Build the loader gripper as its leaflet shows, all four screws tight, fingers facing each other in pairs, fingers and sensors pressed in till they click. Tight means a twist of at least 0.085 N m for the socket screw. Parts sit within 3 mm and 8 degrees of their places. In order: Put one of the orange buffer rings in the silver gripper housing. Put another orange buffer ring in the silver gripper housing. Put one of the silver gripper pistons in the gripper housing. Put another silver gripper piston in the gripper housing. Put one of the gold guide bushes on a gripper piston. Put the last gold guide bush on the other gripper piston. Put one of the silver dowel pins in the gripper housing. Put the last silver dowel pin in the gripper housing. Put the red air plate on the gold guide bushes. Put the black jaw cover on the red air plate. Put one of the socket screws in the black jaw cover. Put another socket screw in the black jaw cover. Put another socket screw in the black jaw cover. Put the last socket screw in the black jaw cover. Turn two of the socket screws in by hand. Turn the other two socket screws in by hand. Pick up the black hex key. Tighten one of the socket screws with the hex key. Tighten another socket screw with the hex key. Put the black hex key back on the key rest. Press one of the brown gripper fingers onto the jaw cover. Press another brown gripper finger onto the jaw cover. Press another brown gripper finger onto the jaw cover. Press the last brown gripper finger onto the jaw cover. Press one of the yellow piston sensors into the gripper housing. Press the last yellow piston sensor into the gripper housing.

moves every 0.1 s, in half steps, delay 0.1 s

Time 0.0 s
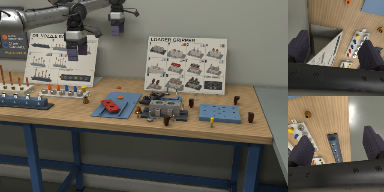C520 R431576567500600500482500402094e365532518 L464570671500600500482500402094e388537699

hold
L492502494
L477506484
L451512469
L428520453
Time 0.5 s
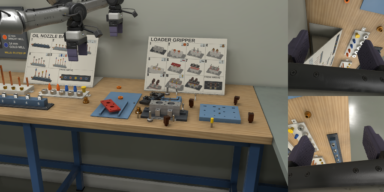C520 R431576567500600500482500402094e365532518 L460570669500600500482500402094e386538699

L408524440
L398526432
L394528431
L391528429
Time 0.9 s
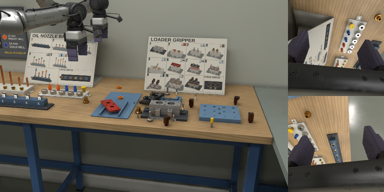C520 R431576567500600500482500402094e365532518 L439576655500600500482500402094e373546696

L392528427
L393528428
L392526430
L391526429
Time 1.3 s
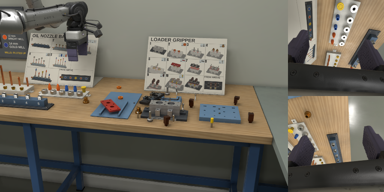C520 R431576567500600500482500402094e365532518 L415582639500600500482500402094e356553691

L391528429
L392528427
L393526428
L392526430
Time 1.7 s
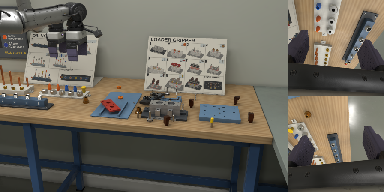C520 R431576567500600500482500402094e365532518 L391588623500600500482500402094e340555684

L400526436
L412522443
L435516456
L457510471
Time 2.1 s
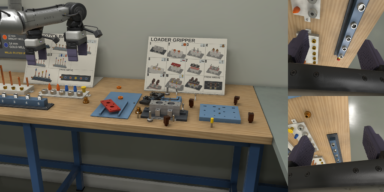C520 R431576567500600500482500402094e365532518 L370593610500600500482500402094e326555678

L477506484
hold
hold
hold
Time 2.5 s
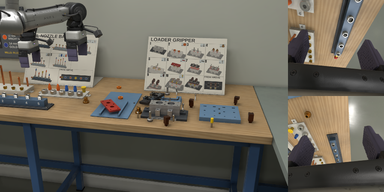C520 R431576567500600500482500402094e365532518 L366594607500600500482500402094e322555675

hold
R500502500
R500510500e500510500 L500510500e505512504
R500526500e500526500 L500526500e505528504
R500542500e500540500 L500542500e502538501
R500550500e499544502 L498550499e499542502
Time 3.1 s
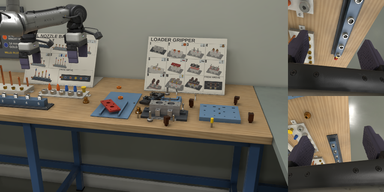C520 R431579567500600500482500402094e365534518 L366597607500600500482500402094e323557676

R500550500e499544502 L500550500e499542502
R500542500e500542500 L500542500e499540502
R500540500e500540500 L500540500e500540500
R500538500e500540500 L500538500e500540500
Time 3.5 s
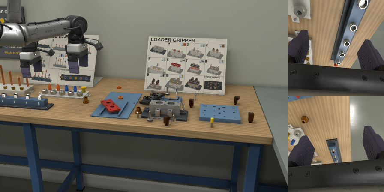C520 R431590567500600500482500402094e365544518 L366607607500600500482500402094e323567676

R500528500e501538498 L500528500e500540500
R500512500e502522497 L500512500e498526499
hold
hold
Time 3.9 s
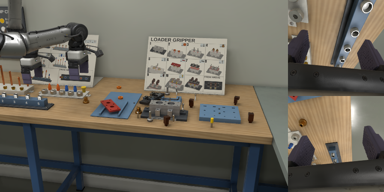C520 R430596567500600500482500402094e365551518 L366613607500600500482500402094e323575676

hold
hold
hold
B501500505
B504500513
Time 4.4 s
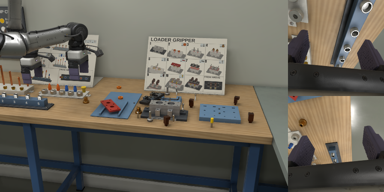C520 R431596567500600500482500402094e365551518 L366613607500600500482500402094e323574676

B507500523
B510500532
B513499540
B516498548
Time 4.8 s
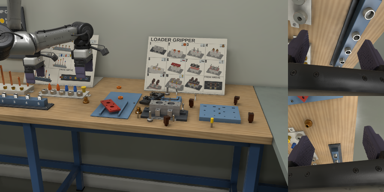C520 R436596574500600500489500401094e374551521 L369613610500600500489500401094e322574676

B518498555
B520497562
B522496568
B524495572
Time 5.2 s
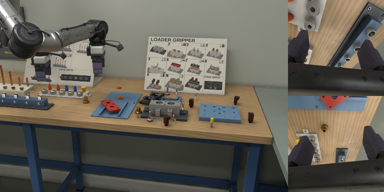C520 R450596592500600500505500400094e397551529 L378613617500600500505500400094e320574673

B525492575
B525490578
B525489580
B524488580
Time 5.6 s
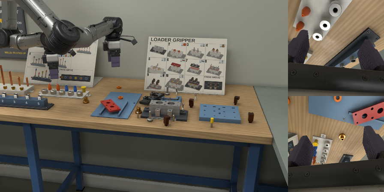C520 R463596618500600500528500404094e426551546 L388613626500600500528500404094e318574668

B524486580
B522485577
B520484574
B518484570
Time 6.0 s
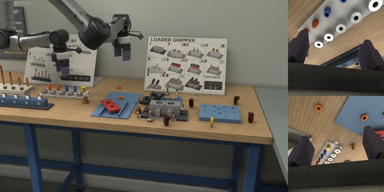C520 R471596646500600500550500414094e452551567 L395613635500600500550500414094e318574659

B515485565
B513486559
B511487553
B508489545
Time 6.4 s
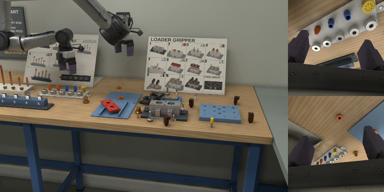C520 R471596668500600500567500426094e469551586 L399613642500600500567500426094e318574650

B506491536
B505493528
B503495519
B501497509
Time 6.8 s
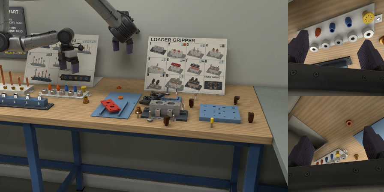C520 R468596679500600500575500434094e476551598 L400613645500600500575500434094e319574643

hold
hold
hold
hold
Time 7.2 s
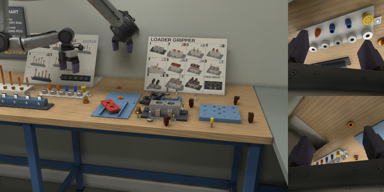C520 R468596681500600500576500435094e477551600 L401613645500600500576500435094e319574642

R500502497500500500460
R497510490500500500460
R495520478500500500460
R491540457
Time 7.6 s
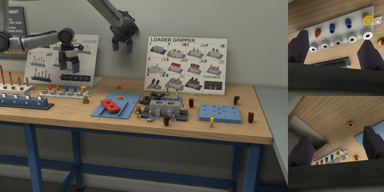C520 R468597680500600500576500435094e477551599 L401613645500600500576500435094e319574642

R486558438500500500460
R481570424500502500465
R481578421
R485576435
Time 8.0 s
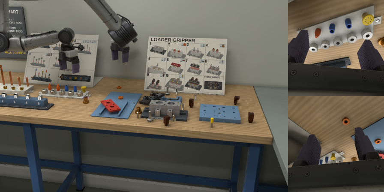C520 R465608667500600500576500435061e475555587 L401613645500600500576500435094e319574642

R490568451
R494550475
R497532490
R500516500
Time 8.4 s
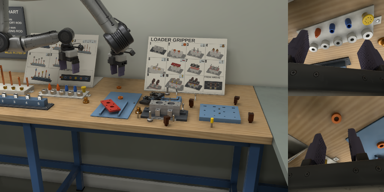C520 R462623656500600500576500434044e472558577 L401613645500600500576500435094e319574642

hold
R500500500
hold
R500502500
R503510502
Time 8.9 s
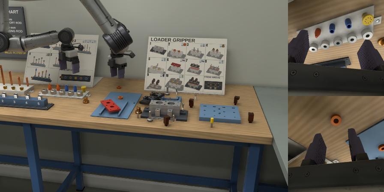C520 R462625656500600500576500434044e471559577 L401613645500600500576500435094e319574642

R506520505
R507536508
R508550509
R505550507
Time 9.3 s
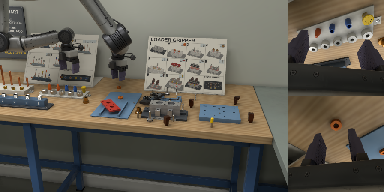C520 R463630657500600500576500434044e470560579 L401613645500600500576500435094e319574642

R503540502
R500528500500500500500
R500518500
hold
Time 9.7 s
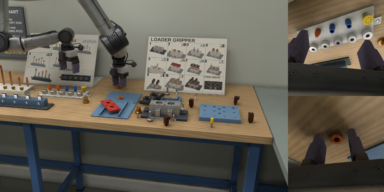C520 R464639658500600500576500434044e466562583 L401613645500600500576500435094e319574642

hold
hold
R501500498500500500460
R500500500500500500460
R500500500500500500460
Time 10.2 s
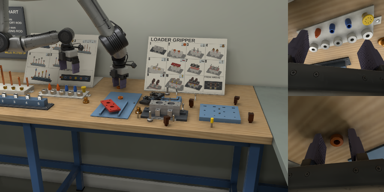C520 R464640658500600500576500434044e466562583 L401613645500600500576500435094e319574642

R500500500500500500460
R500500500500500500466
hold
hold
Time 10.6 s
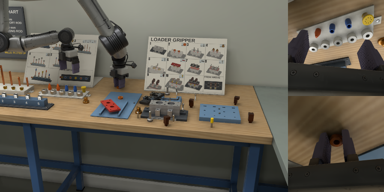C520 R464640658500600500576500434024e466562583 L401613645500600500576500435094e319574642

hold
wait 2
R501484498e512492494
R507466491
R530458462
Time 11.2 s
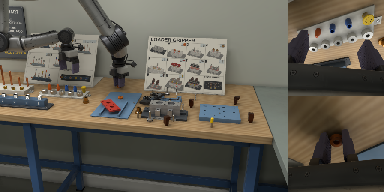C520 R464637658500600500576500435024e467561582 L400613645500600500576500435094e319574642

R549460432
R565468408
R573478397
R576482394
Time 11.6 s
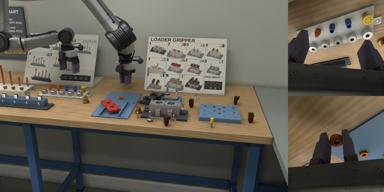C520 R476629642500600500576500434024e475555568 L401613645500600500576500435094e319574642

R574482393
R576484391e535434420
R577484393
R577484393
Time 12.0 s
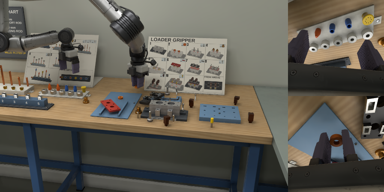C520 R492626618500600500576500435024e483542549 L401613645500600500576500435094e319574642

R576484394
R576484394
R576482394
R577484393
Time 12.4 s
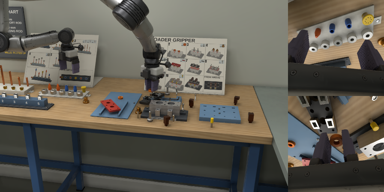C520 R509622595500600500576500435024e487527535 L401613645500600500576500435094e319574642

R575488396
R566498407
R554508423
R534518453
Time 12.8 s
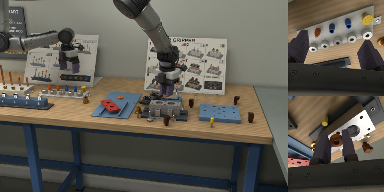C520 R525621573500600500576500434024e489517528 L401613645500600500576500435094e319574642

R515524478
R504518495
hold
hold
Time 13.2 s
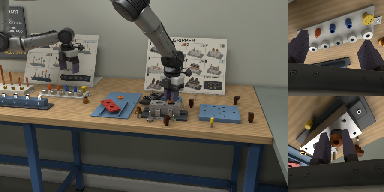C520 R528624568500600500576500435024e488519529 L401613645500600500576500435094e319574642

R500500500
R500502500
R503508500
R503514500
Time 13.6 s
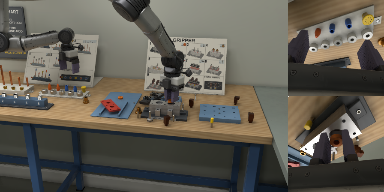C520 R528625568500600500576500434024e488519529 L401613645500600500576500435094e319574642

R502514501
R502510501501500498500
hold
R500502500
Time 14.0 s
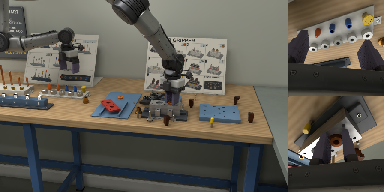C520 R529627568500600500576500434024e487522530 L401613645500600500576500435094e319574642

hold
hold
hold
R501500498500500500510
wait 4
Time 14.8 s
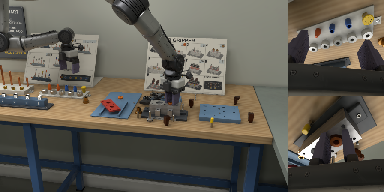C520 R529627568500600500576500434028e487522530 L401613645500600500576500435094e319574642

hold
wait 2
R497486500
R493474499500500500494
R472468490
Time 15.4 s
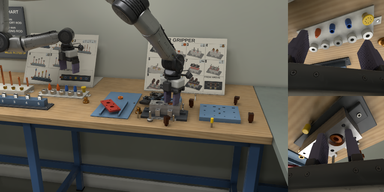C520 R528626568500600501575500434034e487521530 L401613645500600500576500435094e319574642

R442468483
R415476476
R397486472
R390496472
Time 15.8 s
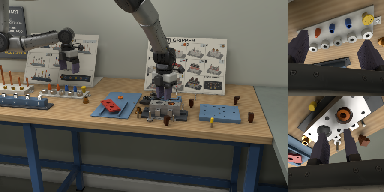C520 R517620565501600500575499434028e488509523 L401613645500600500576500435094e319574642

R393504471499500502500
R411514478
R432522482
R462526490
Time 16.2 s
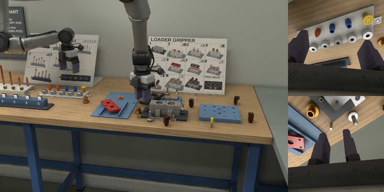C520 R495620559501600500576499435028e487503519 L401613645500600500576500435094e319574642

R485522496
R497514500
hold
hold
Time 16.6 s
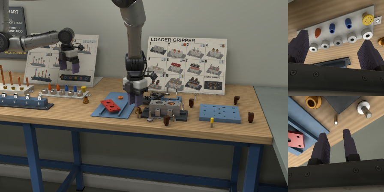C520 R489625558500600500576500434028e485507519 L401613645500600500576500435094e319574642

hold
hold
R508510503
R514524508
R510538510
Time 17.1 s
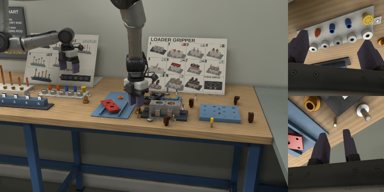C520 R491627558500600500576500434028e485508519 L401613645500600500576500435094e319574642

R505546507502500501500
R503538502
R500522500
R500510500
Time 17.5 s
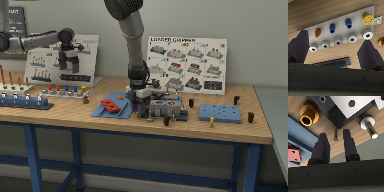C520 R492635560500600501575501434028e482517520 L401613645500600500576500435094e319574642

hold
hold
hold
R500500500500500500472
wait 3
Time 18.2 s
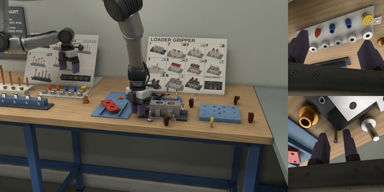C520 R492636560500600501575501434028e481518521 L401613645500600500576500435094e319574642

hold
hold
hold
hold
